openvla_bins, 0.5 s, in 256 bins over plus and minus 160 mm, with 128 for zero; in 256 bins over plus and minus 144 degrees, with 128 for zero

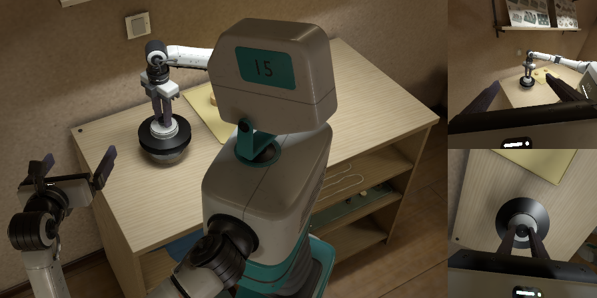R -195 -94 1714, 0 71 71, 71 49 -49, 35. L -300 16 1111, 7 -46 88, 98 -12 -14, 128. Base. Camera 2114, -1 -70 -71

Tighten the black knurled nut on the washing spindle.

128 129 128 128 136 136 99 128 128 128 128 128 128 255 128 128 128
